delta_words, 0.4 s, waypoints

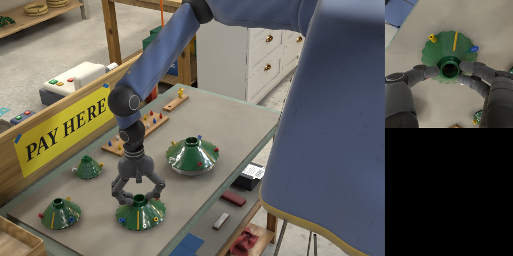R -202 998 1134, -1 100 0, -99 -1 -16, 39, tips 0 -31 158, 15 31 160, -15 30 160. Base. Camera 1070, -2 54 84, 100 3 0

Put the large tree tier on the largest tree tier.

R right 0 tipaway 0 close 19t500501501i500495500m500496500 B500500500
